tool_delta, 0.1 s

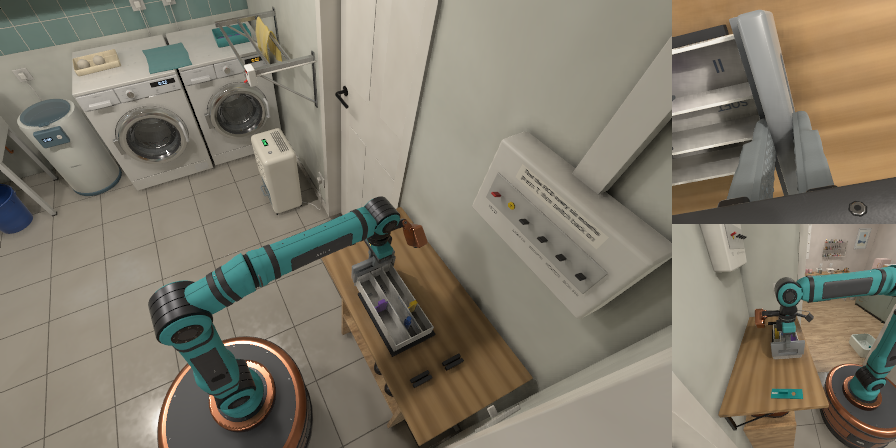R 111 959 595, -1 100 0, -43 0 90, 15. Camera 1066, -1 79 61, 100 1 0

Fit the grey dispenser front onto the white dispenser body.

R500501526500499500485
